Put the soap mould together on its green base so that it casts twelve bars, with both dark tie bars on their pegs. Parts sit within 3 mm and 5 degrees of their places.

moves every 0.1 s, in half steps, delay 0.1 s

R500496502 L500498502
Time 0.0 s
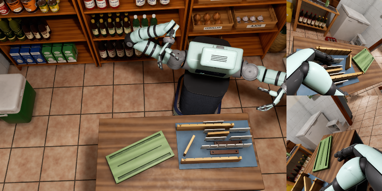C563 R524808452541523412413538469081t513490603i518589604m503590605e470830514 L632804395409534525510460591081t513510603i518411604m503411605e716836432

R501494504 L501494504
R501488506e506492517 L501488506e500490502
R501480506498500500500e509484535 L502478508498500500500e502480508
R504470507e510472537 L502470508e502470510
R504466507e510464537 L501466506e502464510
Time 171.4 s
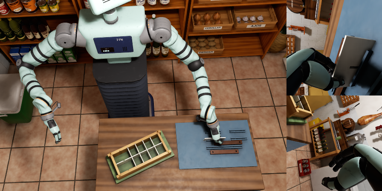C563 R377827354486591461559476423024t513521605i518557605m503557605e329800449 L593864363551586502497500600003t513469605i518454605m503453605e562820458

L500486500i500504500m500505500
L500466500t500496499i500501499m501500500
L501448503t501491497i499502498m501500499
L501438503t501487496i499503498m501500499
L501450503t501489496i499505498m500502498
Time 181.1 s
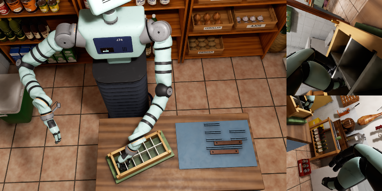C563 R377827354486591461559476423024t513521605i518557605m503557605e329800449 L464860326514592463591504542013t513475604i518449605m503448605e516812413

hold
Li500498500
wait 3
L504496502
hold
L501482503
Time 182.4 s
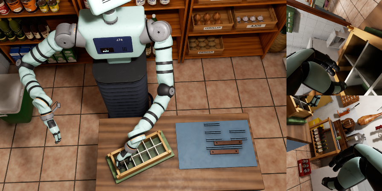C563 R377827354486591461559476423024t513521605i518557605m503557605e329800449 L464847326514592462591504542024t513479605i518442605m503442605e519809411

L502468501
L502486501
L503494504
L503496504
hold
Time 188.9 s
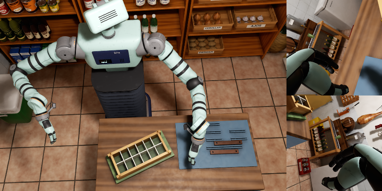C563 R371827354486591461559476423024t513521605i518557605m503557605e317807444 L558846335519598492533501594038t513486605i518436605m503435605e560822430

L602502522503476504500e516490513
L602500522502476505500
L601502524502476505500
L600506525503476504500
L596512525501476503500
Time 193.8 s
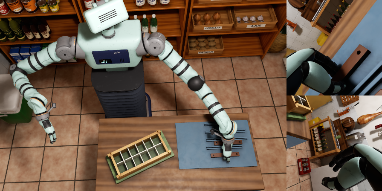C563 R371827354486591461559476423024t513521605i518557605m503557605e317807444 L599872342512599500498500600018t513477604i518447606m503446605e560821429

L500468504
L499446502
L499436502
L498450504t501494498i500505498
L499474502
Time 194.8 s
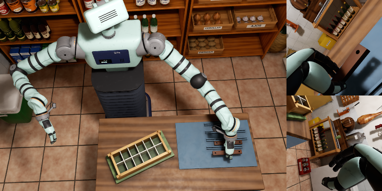C563 R371827354486591461559476423024t513521605i518557605m503557605e317806444 L599860342512599501498500600018t512478605i518447606m503447605e563818431

L496496503
hold
hold
hold
L470478500500506500500
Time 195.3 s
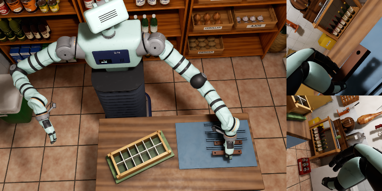C563 R371827354486591461559476423024t513521605i518557605m503557605e317806444 L599860342512599501498500600018t512478605i518447606m503447605e563818431

L440458497502514501500
L424448497503520499500
L413444496503522499500t501491498
L410442494504524500500t501490498i500506498
L410446494504524500500
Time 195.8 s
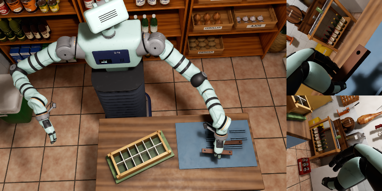C563 R371826354486591461559476423024t513521605i518557605m503557605e317806444 L578847340513599501515497599018t512478605i518447606m503447605e564818432

L405456494504524500500
L399468492504524500500
L396482493503524499500m500503499
L395492492502524501500
L396496493503524499500e469514469
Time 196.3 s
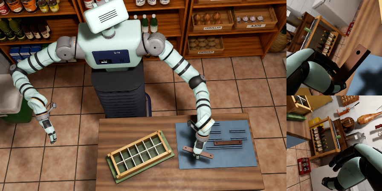C563 R371827354486591461559476423024t513521605i518557605m503557605e317806444 L551841338515599500537494593018t512477605i518447606m503447605e560819427

L396496493503522499500
L396496493503522499500
L396496493503524499500
L396496493503524499500
L396496493503524499500t501493498i499504499m501502499
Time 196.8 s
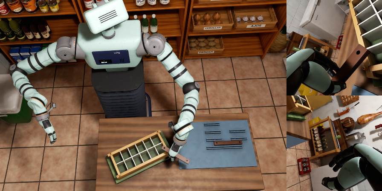C563 R371827354486591461559476423024t513521605i518557605m503557605e317807444 L522841335517599500556491582018t512477605i518447606m503447605e551821418

L396496493503522499500e446502461
L399496492503522499500
L399498492501524498500i500505499
L398498494501524498500
L398496494501522498500
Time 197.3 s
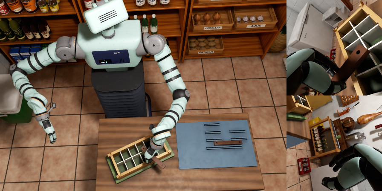C563 R371827354486591461559476423024t513521605i518557605m503557605e317806444 L493841332519598498573487568018t513477604i518447606m504447605e536820407

L398496494501522498500t501492498i500506498m500503499
L398496494501522498500t501491498
L398496494501522498500
L399496492499524497500t502490498
L403496494499524497500
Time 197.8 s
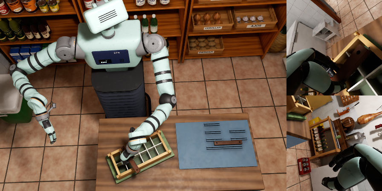C563 R371827354486591461559476423024t513521605i518557605m503557605e317806444 L465841329521598495585484550018t513477604i518447606m504447605e516814398

L411496496499520497500t502491498
L424500497499516497500
L448508499500510500500
L470514500499506502500
R504496502 L488508500
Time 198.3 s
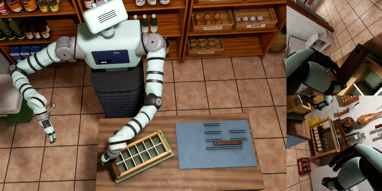C563 R371827354486591461559476423024t513521605i518557605m503557605e317806444 L446843328522597493591482538018t514477605i518447606m504447605e501809396

Lt500494499i499505499
hold
hold
Lt500493498
hold
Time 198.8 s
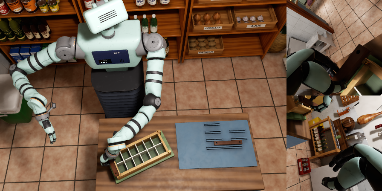C563 R371827354486591461559476423024t513521605i518557605m503557605e317806444 L446843328522597492591482538018t513478605i517447606m504447605e500809396

L505498503
hold
L505496503
hold
hold
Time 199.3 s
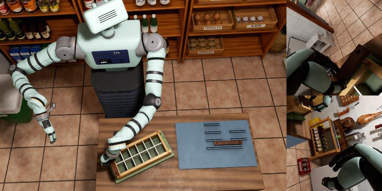C563 R371827354486591461559476423024t513521605i518557605m503557605e317806444 L446843328522597492591483538018t513478604i517447606m504447605e501809396

hold
L507504495504500497500
L514510492506498497500
L509510496
L504508500496500498500
L503508504
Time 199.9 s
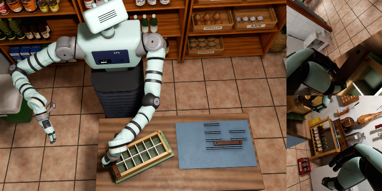C563 R371827354486591461559476423024t513521605i518557605m503557605e317806444 L448846326524597495590480538018t513478604i517447606m504447605e499808395

L503506504
L503506504
L503504504498500499500
L504502505498502499500
L505502503499504502500
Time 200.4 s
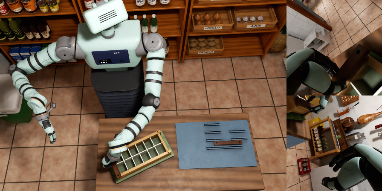C563 R371827354486591461559476423024t513521605i518557605m503557605e317806444 L448848326525597493590480538018t513478604i517447606m504447605e500810396

L505502503502504505500
L505502503503500506500
L505500503501496510500
L506500506498496512500
L508502507494498519500
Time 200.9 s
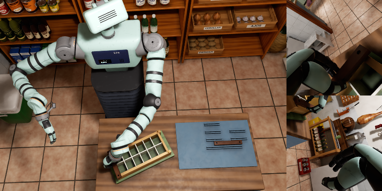C563 R371827354486591461559476423024t513521605i518557605m503557605e317806444 L449850327518598494591485538018t513478604i517447606m504447605e502812397

L507502504491500525500
L505500503493500517500
Lt500493499
L502496501499500502500
L501496503
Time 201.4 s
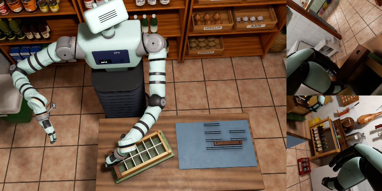C563 R371827354486591461559476423024t513521605i518557605m503557605e317806444 L449851327506599489592499539018t513478605i517447606m504447605e507818399

Li500504499
hold
L504498502
L504500502498500504500
L503504504
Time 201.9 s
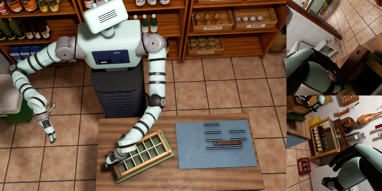C563 R371827354486591461559476423024t513521605i518557605m503557605e317806444 L449851327504599489592500539018t513478605i518447606m504447605e507818400

L503506504498500504500
L503504504
L504502502
hold
L501498503
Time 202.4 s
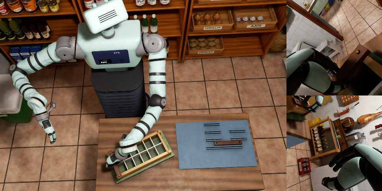C563 R371827354486591461559476423024t513521605i518557605m503557605e317806444 L449853327503599488592502539018t513478605i518447606m504447605e508820400

hold
Lt500494499i500503499m500501500
Lt500498500i500501500
Lt500501500i500499500m500499500
Lt500501500i500499500m500499500
Lt500502500i500498500m500498500
Lt500502500i500497500m500497500
Lt500505500i500493500m500494500
Lt500507499i500490499m500491500
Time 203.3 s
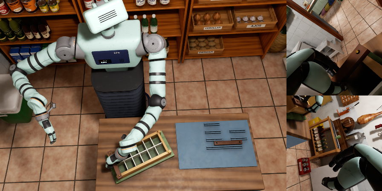C563 R371827354486591461559476423024t513521605i518557605m503557605e317806444 L449853327503599488592502539026t513481605i518443606m504443605e508820400

Lt500505499m500492500
hold
hold
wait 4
L504494502
L505490503
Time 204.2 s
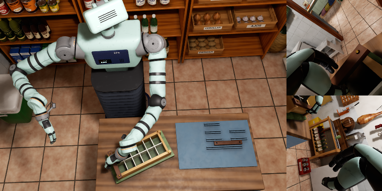C563 R371827354486591461559476423024t513521605i518557605m503557605e317806444 L449853327503599488592502539038t512486604i518435605m504435605e508819400

L517468502500498500500
L538446502500494500500
L569456504499486502500
L596476505498478504500e564522521
L608490507498474504500
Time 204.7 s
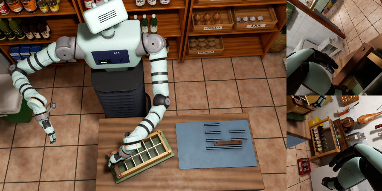C563 R371827354486591461559476423024t513521605i518557605m503557605e317807444 L460844327503599487589503546038t512486604i518435605m504435605e519821402

L611498506496472503500
L609500505496472503500
L607500509496474503500
L607500509496474503500
L607500509496474503500
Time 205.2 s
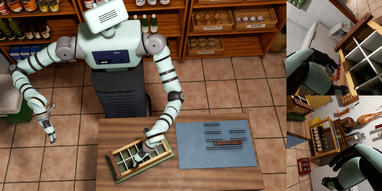C563 R371827354486591461559476423024t513521605i518557605m503557605e317806444 L490844328504599484574508567038t512486604i518435605m504435605e538826413

L608502511496474503500e547512539
L608502511496472503500e543512542
L607500513496472500500e542506539
L607500513496474500500e540502540
L604500514496474500500e536502538
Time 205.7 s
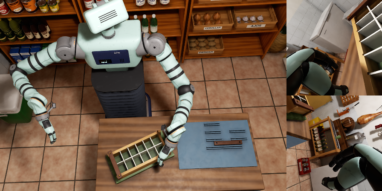C563 R371827354486591461559476423024t513521605i518557605m503557605e317806444 L520845331506598482554512583038t512486604i518435605m504435605e550828425

L606500515496472500500
L605500517496472500500
L607498518496474500500
L606500519496472500500
L603500520496472500500
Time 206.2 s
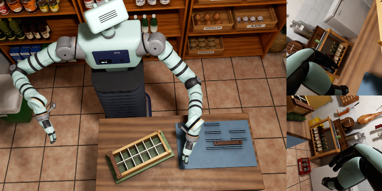C563 R371827354486591461559476423024t513521605i518557605m503557605e317807444 L550845335510597480531516594038t512486604i518435605m504435605e560828435

L603500520494474499500e517498528
L605500521495474497500e513498526
L604500523496472498500e513496521
L601500524496472498500
L603500525495472497500
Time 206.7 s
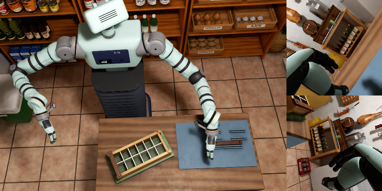C563 R371827354486591461559476423024t513521605i518557605m503557605e317807444 L579846341516596479506520598038t512486604i518435605m504435605e564826443

L602498526495472497500
L601498528496474495500
L601500528496474495500
L601500528496472495500
L599500527496472495500
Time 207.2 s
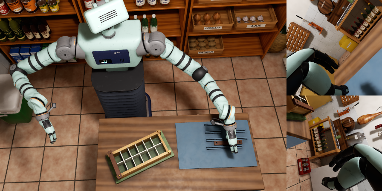C563 R371826354486591461559476423024t513521605i518557605m503557605e317807444 L608847348523595480481525595038t512486604i518435605m504435605e568823446

L598510529497472496500
L591522530497472496500
L566542521496476495500
L539558512497480496500
L515556506499488497500i500501500
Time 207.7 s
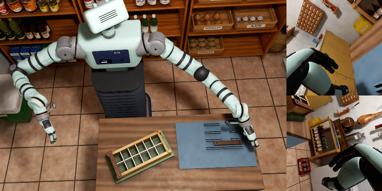C563 R371826354486591461559476423024t513521605i518557605m503557605e317807444 L632855355530594483460528587038t512486604i518435605m504435605e568821442

L501540503
L497520501
L497504501
hold
hold
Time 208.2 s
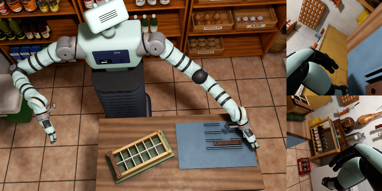C563 R371826354486591461559476423024t513521605i518557605m503557605e317807444 L633862355531594484457529585038t512486604i518436605m504435605e566822441

hold
hold
L497496501
L496496500
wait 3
L499508502498500499500
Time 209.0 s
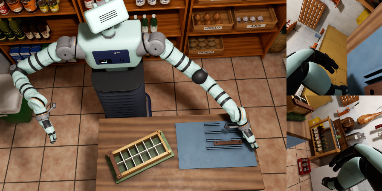C563 R371826354486591461559476423024t513521605i518557605m503557605e317807444 L632862355531594484457529586038t512486604i518436605m504435605e566822440

L499520502
L500526500
L500524500
L499516502
L496510503
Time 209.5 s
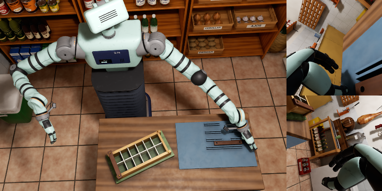C563 R371827354486591461559476423024t513521605i518557605m503557605e317807444 L633869354532593484457530585038t512486604i518436605m504435605e565823438

L490504501
L483498502
L476496503
L468496501
L459498500
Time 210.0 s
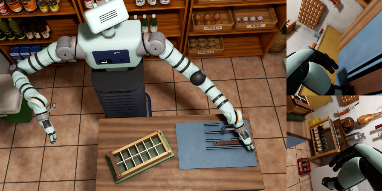C563 R371826354486591461559476423024t513521605i518557605m503557605e317807444 L628870354532593484457529585038t512486604i518436605m504435605e563827442

L452498501
L444496501
L440496501
L436498499
L434498500
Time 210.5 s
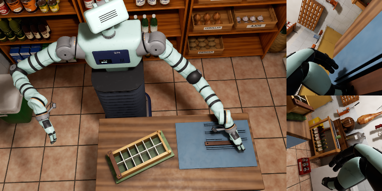C563 R371827354486591461559476423024t513521605i518557605m503557605e317807444 L614870354532593484457530585038t512486604i518436605m504435605e558836448

L432498499
L432498499
L434498500
L436498501
L439496498
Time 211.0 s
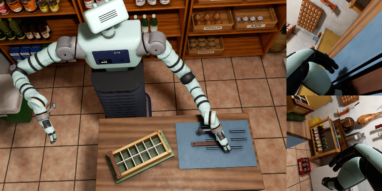C563 R371827354486591461559476423024t513521605i518557605m503557605e317807444 L595870353532593484457530585038t512486604i518436605m504435605e550845451

L444498499
L450498500
L459498500
L468498501
L477498501
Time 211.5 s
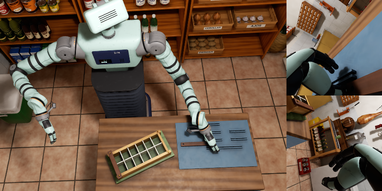C563 R371827354486591461559476423024t513521605i518557605m503557605e317807444 L581870353532593484457530585038t512486604i518436605m504435605e543849451

L487492502
L494484503
L491470504503508504500
L484460505508516507500
L468470508511522509500
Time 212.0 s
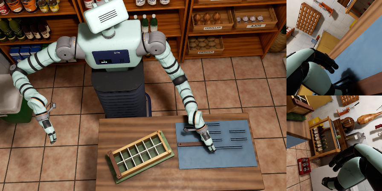C563 R371827354486591461559476423024t513521605i518557605m503557605e317807444 L577866353530594484460527588038t512486604i518436605m504435605e543849451

L455484512515524510500
L449494513517526511500
L449498513517528511500
L449498513517528511500
L449498513516526509500
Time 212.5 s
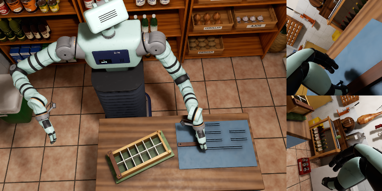C563 R371827354486591461559476423024t513521605i518557605m503557605e317807444 L564863356518598492481511598038t512486604i518436605m504435605e545847451

L453498511514522508500
L461498508512518507500
L479498505510512503500
hold
L501498503
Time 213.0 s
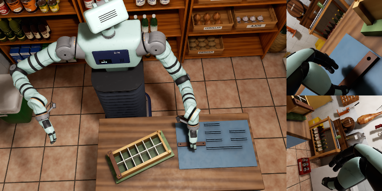C563 R371827354486591461559476423024t513521605i518557605m503557605e317807444 L554863358513599500497500600038t512486604i518436605m504435605e546847449

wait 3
L501498503
hold
L502498501
hold
L501498503
hold
L499508502
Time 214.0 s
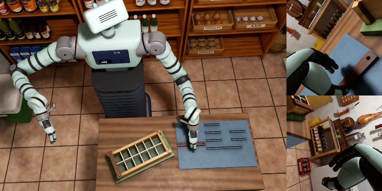C563 R371827354486591461559476423024t513521605i518557605m503557605e317807444 L555864358513599501497500600038t512486604i518436605m504435605e546847449

L499528502
L499538502
L499532502497502501500
L499518502
L499506502500500500500
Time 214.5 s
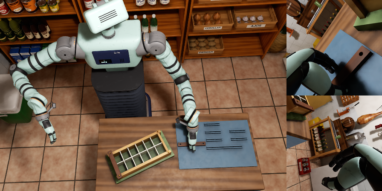C563 R371827354486591461559476423024t513521605i518557605m503557605e317807444 L554872358512599500498500600038t512486604i518436605m504435605e544848451

L501500503
hold
hold
Lt500496500i500504500m500505500
hold
Lt500496500i500504500m500505500
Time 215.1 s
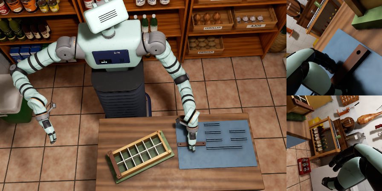C563 R371827354486591461559476423024t513521605i518557605m503557605e317807444 L554872358512599500498500600033t513484604i518438605m504439605e544848451

Lt500496500i500504500m500505500
Li500504500m500505500
Lt500497500i500504500m500505500
Lt500497500i500504500m500505500
Lt500497500i500504500m500505500
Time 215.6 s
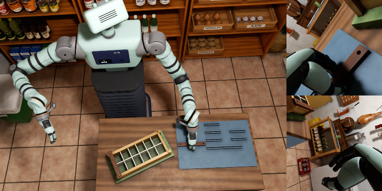C563 R371827354486591461559476423024t513521605i518557605m503557605e317807444 L554872358512599500498500600022t513479604i518444605m504446605e544848451

Lt500497500i500504500m500505500
Lt500501500i500505500m499500500
Li500505500
Li500503500m500499499
Lt500494499i500501499m500503499
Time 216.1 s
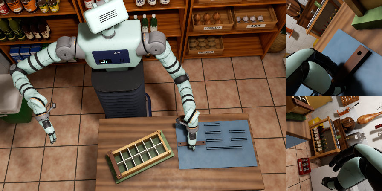C563 R371827354486591461559476423024t513521605i518557605m503557605e317807444 L554872358512599500498500600021t513481604i518448606m503447605e544848451

Lt501489498i500503498m500505498
L499486502m500505499
L499464502i500504499
L501448503t500492499
L501440503e504490480
L500448500
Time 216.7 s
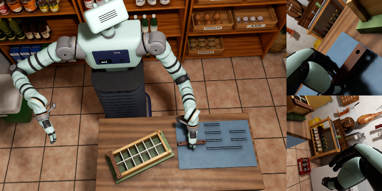C563 R371827354486591461559476423024t513521605i518557605m503557605e317807444 L554864359512599500498500600018t513479604i518448605m503448605e546847449

L499474502
hold
hold
L491476500503516499500
L481454497505532498500
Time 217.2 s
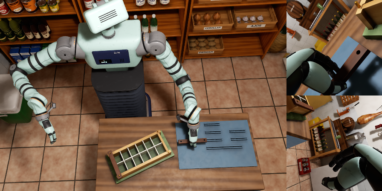C563 R371827354486591461559476423024t513521605i518557605m503557605e317807444 L554859358512599500499500600018t513479605i518448605m503448605e547845447

L479448497507536499500
L476448498507536499500
L471452498505538498500
L465456497506538497500
L458466497506538497500
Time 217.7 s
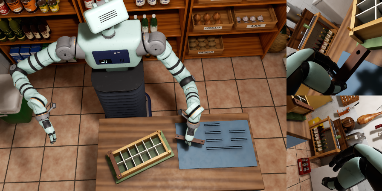C563 R371827354486591461559476423024t513521605i518557605m503557605e317807444 L547846357515599501534494594018t513479605i518448605m503448605e553837439

L452476496506538497500e497484469
L447486496506536497500
L445492497505536496500
L444496501505538496500
L444496501505538496500
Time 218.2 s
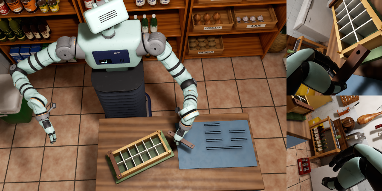C563 R371827354486591461559476423024t513521605i518557605m503557605e317807444 L533842356520598500564487576018t513479605i518448605m503448605e551833431

L446496502503536495500e482496474
L445498504503536495500e480498475
L444500506503538495500e481496476
L449502506503534495500e482496479
L456508505502526496500e480504487
